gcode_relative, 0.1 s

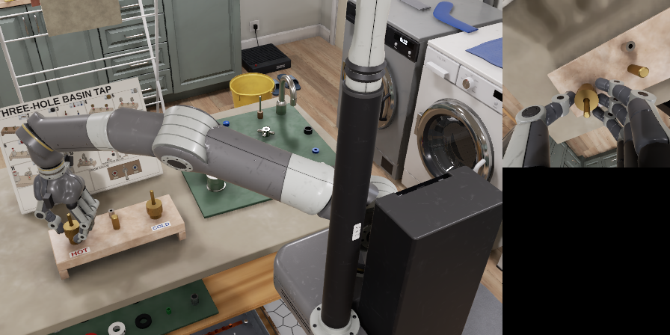R 545 524 108, 1 -2 -100, -53 -85 1, 36, tips 0 -30 176, 30 24 177, 0 29 178, -30 24 178. Base. Camera -552 558 1054, 71 -35 -61, -45 -89 -2

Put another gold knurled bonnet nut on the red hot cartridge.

G91 G1 X0.1 Y0.6 Z-0.3 A0.0 B0.0 C0.0 S20.7
